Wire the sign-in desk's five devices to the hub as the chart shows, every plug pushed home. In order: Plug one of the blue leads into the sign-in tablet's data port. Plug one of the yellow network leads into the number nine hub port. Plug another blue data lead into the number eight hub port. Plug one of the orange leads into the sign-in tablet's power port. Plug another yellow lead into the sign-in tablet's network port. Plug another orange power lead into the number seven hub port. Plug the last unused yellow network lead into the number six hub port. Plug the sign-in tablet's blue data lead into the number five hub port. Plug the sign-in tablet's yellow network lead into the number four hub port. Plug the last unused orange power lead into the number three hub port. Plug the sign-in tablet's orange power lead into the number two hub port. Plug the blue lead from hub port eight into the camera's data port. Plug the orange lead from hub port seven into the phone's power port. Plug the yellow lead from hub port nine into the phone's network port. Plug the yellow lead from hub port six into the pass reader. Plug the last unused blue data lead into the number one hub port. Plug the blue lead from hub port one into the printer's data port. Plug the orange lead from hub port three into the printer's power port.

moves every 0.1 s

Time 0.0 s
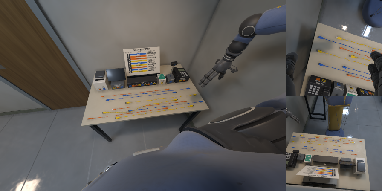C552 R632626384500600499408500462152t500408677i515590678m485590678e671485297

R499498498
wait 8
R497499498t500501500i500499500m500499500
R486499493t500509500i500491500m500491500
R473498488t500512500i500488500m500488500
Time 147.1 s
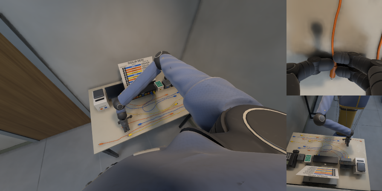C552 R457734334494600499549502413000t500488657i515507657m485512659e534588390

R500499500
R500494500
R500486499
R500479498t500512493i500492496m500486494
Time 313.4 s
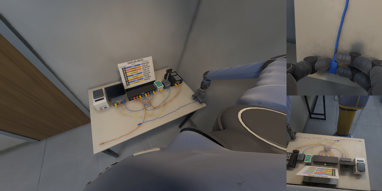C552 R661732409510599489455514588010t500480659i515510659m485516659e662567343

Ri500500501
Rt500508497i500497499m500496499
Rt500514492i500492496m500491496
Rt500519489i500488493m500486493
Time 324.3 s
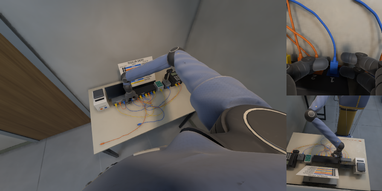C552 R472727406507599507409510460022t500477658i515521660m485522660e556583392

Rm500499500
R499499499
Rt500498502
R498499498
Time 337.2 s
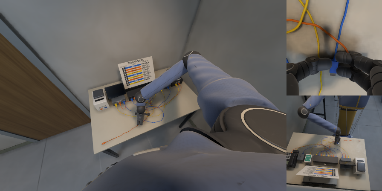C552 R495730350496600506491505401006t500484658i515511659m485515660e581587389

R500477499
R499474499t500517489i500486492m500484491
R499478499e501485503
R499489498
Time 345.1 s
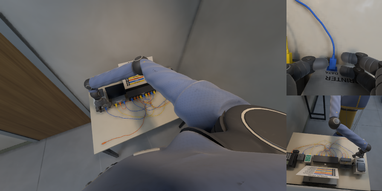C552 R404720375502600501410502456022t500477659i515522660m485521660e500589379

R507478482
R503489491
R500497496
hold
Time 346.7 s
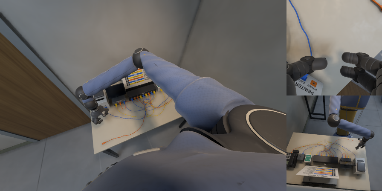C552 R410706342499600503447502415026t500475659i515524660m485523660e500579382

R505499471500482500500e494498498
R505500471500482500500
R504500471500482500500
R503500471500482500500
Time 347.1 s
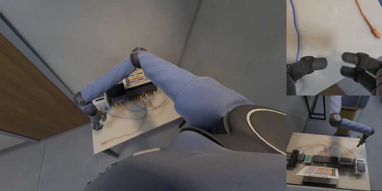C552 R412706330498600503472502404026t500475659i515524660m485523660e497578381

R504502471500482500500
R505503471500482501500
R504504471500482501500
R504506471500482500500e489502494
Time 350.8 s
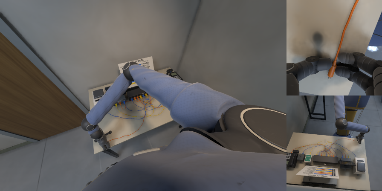C552 R419733299495600499553502415007t500484658i515516659m485512660e485594371

Ri500497501m500501500
Ri500497502
Rt500499501i500497502
Ri500497502
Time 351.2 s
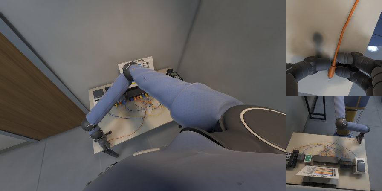C552 R419733299495600499553501415008t500482658i515513658m485512660e485594371

Ri500497502
Ri500497502
Ri500497502
Ri500497502
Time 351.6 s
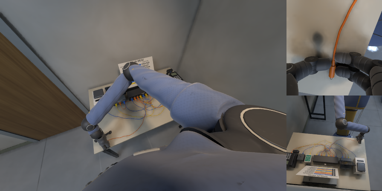C552 R419733299495600499553502415006t500483658i515510658m485512660e485594371

Ri500497502
Ri500497502
Ri500497502
Ri500497502
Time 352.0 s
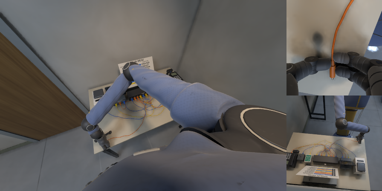C552 R419733299495600499553502415005t500483658i515507658m485513660e485594371

Ri500497502
Ri500497502
Rt500503499i500500501m500498499
Rt500510495i500495497m500493496
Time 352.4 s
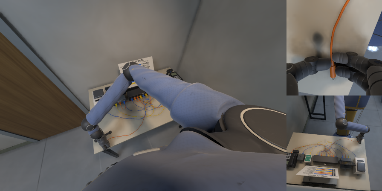C552 R419733299495600499553502415003t500483658i515505658m485513659e485594371

Rt500516491i500490494m500487493
Rt500516491i500489494m500486493
hold
Rt500515492i500489495
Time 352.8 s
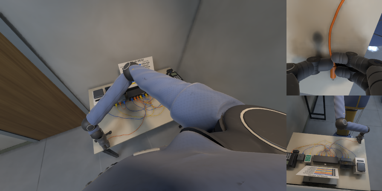C552 R419734299495600499553502415000t500487657i515503657m485512659e486595371

hold
Rt500515491m500486493
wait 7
R500499500
R500494500e499493502
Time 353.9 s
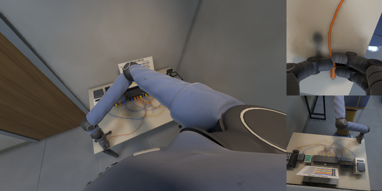C552 R419733299495600499553502415000t500487657i515503658m485512659e486594371

R499486500
R499479499t500513493i500491495m500487495
R500475498t500510495i500493497m500490496
R500475499t500507496i500495498m500492497
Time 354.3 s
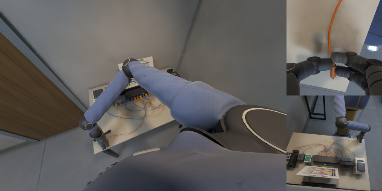C552 R419726299495600499553502415000t500487658i515503659m485512660e485589372

R500484499
Rt500508496
Rm500491496
R499499499
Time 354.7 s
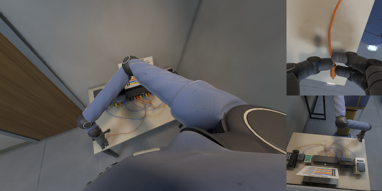C552 R419722299495600499553502415000t500486658i515504660m485512661e485586373

R499497500500501500500
R498489504501507500500
R497480508502513501500
R496475511502516501500t500509495i500493496m500490495
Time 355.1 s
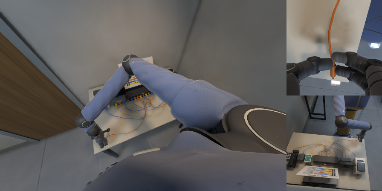C552 R419717301494600501544503410000t500486659i515504660m485512661e486584374

R495476513502518501500t500511493i500492495m500489494
R494478516503518501500t500513492i500491494m500488493e502486505
R492480519503517501500t500514491i500489493m500486492e501486504
R491483521502517500500t500516490i500488493m500485492e502488504
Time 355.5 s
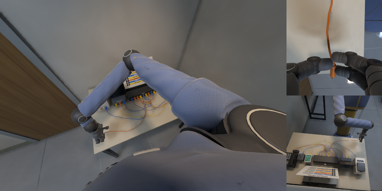C552 R416708308493600506518507402000t500487658i515503659m485512661e487578376

R491487523502518500500t500517489i500487492m500484491
R490490525503518500500m500484491
R491492526503518500500
R490495526503518500500m500485492e496489500
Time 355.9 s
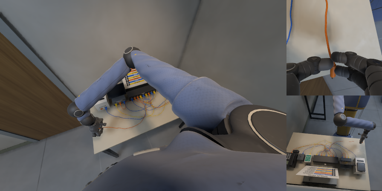C552 R412703320495599511491510401000t500487659i515503659m485511660e488575378

R490497526503517500500t500513492i500491494m500487493e489478498
R490498526504517500500t500510494i500493496m500490495e489482497
R490499526503518500500t500511494m500489495
R490500526503518499500
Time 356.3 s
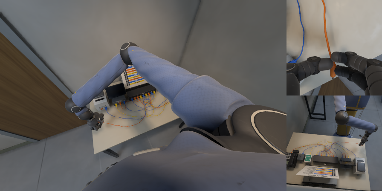C552 R408703332499599516465514407000t500486659i515503660m485511661e485569377

R490501527503518499500t500509495i500494497m500491496e495502497
R490503526503518499500t500510494i500493496m500490495e489491495
R490505526503517499500t500509495i500494496m500491495e486489493
R490507524503517499500t500510494i500493496m500490495e489500493
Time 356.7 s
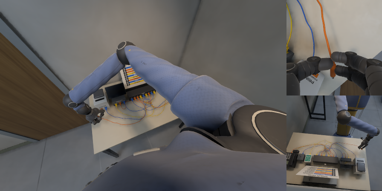C552 R404704344505598519442518421000t500486659i515503660m485512661e480567374

R491512522502518499500e490511492
R492517520502518499500t500509495i500494496e491519491
R493520517503517499500t500510494i500493496e490522489
R495524513503517498500t500512493i500492495m500488494e490524487
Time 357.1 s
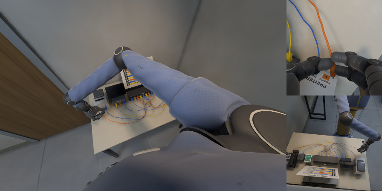C552 R401712353512597519423522440000t500486659i515503660m485511661e476573370

R496525511503518498500t500514492i500490494m500487493
R495526510502518498500t500515490i500489493m500486492
R494524512502516499500t500517489i500488492m500484491
R493519515502511500500t500518488i500486491m500483490
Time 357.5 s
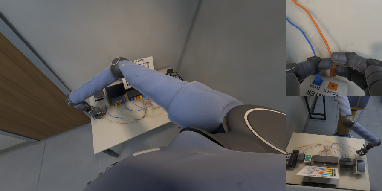C552 R399723359520596517411526463000t500487659i515502660m485511661e471585364

R493513517501505500500
R494507516501502500500
R495503511t500517489i500488492m500484491
R497500506m500485491
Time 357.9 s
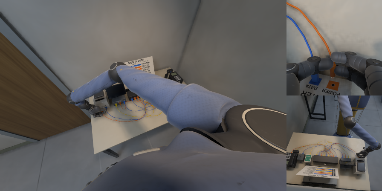C552 R396728366522596517409526468000t500487659i515502660m485511661e469588360

Rt500513491i500491494m500488493
Rt500510494i500494496m500490495
Rm500491495
hold
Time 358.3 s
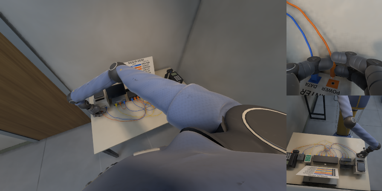C552 R396728366521596517409526468000t500486660i515503660m485511661e469588360

Rt500510494
R500498500500499500500
R499498502499498500500
R498498504
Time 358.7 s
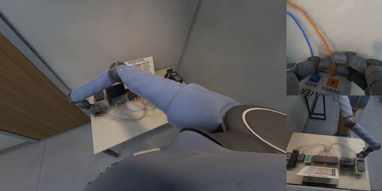C552 R396727367521596517410526466000t500486660i515503660m485511661e469588360

R498498505
R498498504
R498499503
R499499502
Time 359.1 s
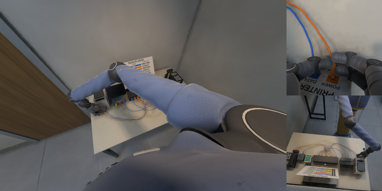C552 R394727369521596517410526466000t500486660i515503660m485511661e468588360

R499499502
R499499503
Rt500512493i500492495m500489494
Rt500513491i500490494m500488493
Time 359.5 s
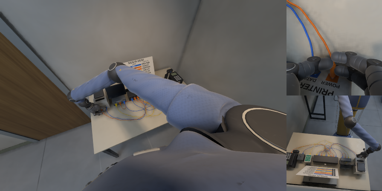C552 R394727370521596517410526466000t500486660i515503660m485511661e468588360

Rt500515490i500489493m500486492
Rt500517489i500488492m500485492
Rt500519487i500486491m500483490
R499498503
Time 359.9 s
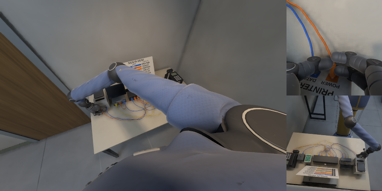C552 R394727370521596517410526466000t500487660i515503660m485511661e468588360

R498498505
R497498507
R497498508
R497498510
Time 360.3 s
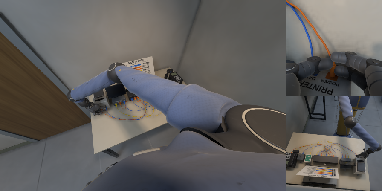C552 R393727372521596517410526466000t500487660i515502660m485511661e467588359

R497499508
hold
R498498505
R500499501e498496499
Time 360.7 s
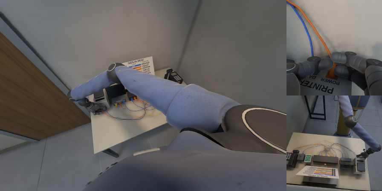C552 R393727373521596517410526466000t500486660i515502660m485511661e467589360

R501499499e500497500
hold
R501499499500500500500
hold
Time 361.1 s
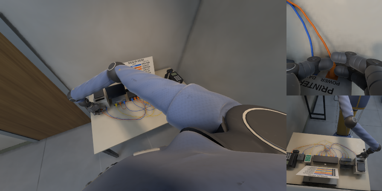C552 R394727371521596517410526465000t500487660i515502660m485511661e467587359

hold
Rt500516488i500489492m500486491
Rt500507494i500501497m500495496
Rt500495499i500514499m500507498
Rt500490501i500518501m500510500
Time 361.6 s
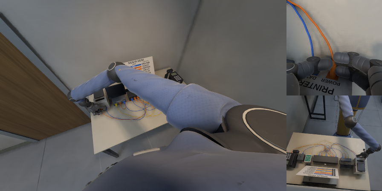C552 R394727372521596517410526466005t500484658i515510658m485514659e467587359

R500498499t500489501i500518501m500511500
Rt500493500i500509501m500507501
Rt500499499i500503500m500502500
Ri500499500
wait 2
R501499499
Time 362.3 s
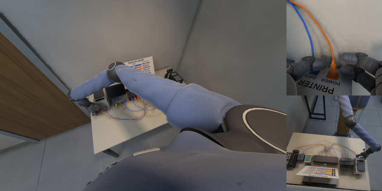C552 R394727372521596517410526466022t500477659i515522660m485522660e467587359

hold
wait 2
R501497499
R501493499
R501488497
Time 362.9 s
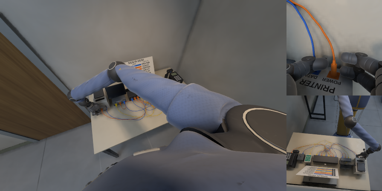C552 R394726372521596517410526466022t500477659i515521660m485522660e468587360

R502483494
R505478489
R508473482
R507477482
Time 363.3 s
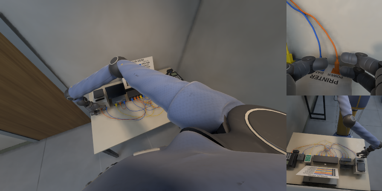C552 R396717367520596517410525466022t500477659i515521660m485522660e471581364

R504488491
R501497497
hold
hold
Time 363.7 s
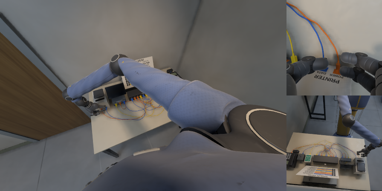C552 R397715365521596517410526466022t500477659i515521660m485522660e472580365

R502487492t500491500i500509500m500508500e499486502
R506475484t500485503i500517506m500517506e498470505
R510468476t500483512i500519516m500519516e499466506
R513468470t500475517i500524516m500524516e498462504
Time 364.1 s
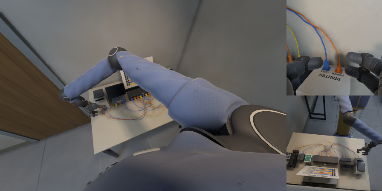C552 R399706359520596518410525466051t500463664i515537668m485537668e471569367

R514469466t500474513i500526510m500526510e497463502
R515471463t500473506i500527504m500527504e493462498
R516473460499500499500t500474501i500528501m500528501e495469498
R517474459t500472500i500528500m500525500e496477499
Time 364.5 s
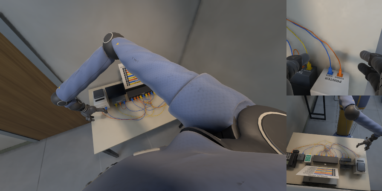C552 R405694344520596518410525465119t500429677i515571679m485571679e469553368

R517476460t500483501i500516500m500520499e493471495
R516477462i500510499e491472492
R515479465t500494499e495482495
R514483468t500496499e498490498
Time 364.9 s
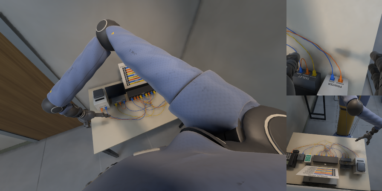C552 R412684328520596518410525465152t500411678i515590678m485591678e467541366

R510483474i500501500e494482494
R509488478e489477488
R505493487e493484492
hold
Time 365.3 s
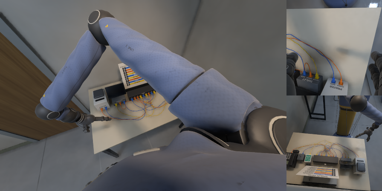C552 R416680319521596518410526465152t500408677i515591678m485591678e463534362

R500498499
hold
hold
hold
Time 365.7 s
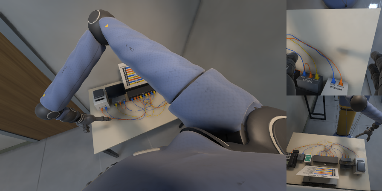C552 R416680319521596517410526465152t500408677i515591678m485591678e463534362

hold
hold
hold
hold
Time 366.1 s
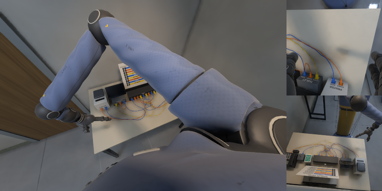C552 R416679319521596517410526465152t500408677i515591678m485591678e463534362

hold
hold
hold
hold
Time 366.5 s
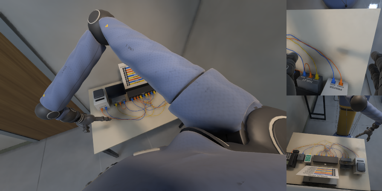C552 R416680319521596517410526465152t500408677i515591678m485591678e463534362

done
